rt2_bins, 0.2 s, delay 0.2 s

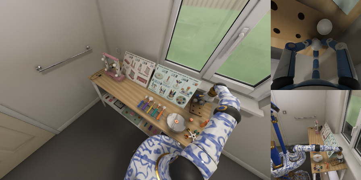R 697 -243 55, 14 -4 -99, 96 -26 15, 31, tips 0 -22 147, 21 13 147, -20 12 147. Base. Head 22 50. Camera 12 180 804, 60 24 -76, 38 -93 0

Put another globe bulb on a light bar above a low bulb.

0 128 128 138 128 128 128 231 128 129 128 127 127 127 129 127 128 128 128 128 128 128
